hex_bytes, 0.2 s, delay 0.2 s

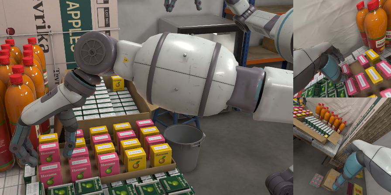R 171 195 1430, 0 100 0, -96 0 -26, 119, tips 21 -14 152, 30 130 154, 6 130 155. L -212 387 562, -3 100 0, 95 3 30, 51, tips 22 -22 153, 34 -94 155, 9 -94 155. Base. Camera 622, 0 41 91, 100 0 0

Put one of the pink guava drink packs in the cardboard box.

8008008008008008000008008008008008008008008008008077CD8AE80080080091A800800800800800800800800800800800800
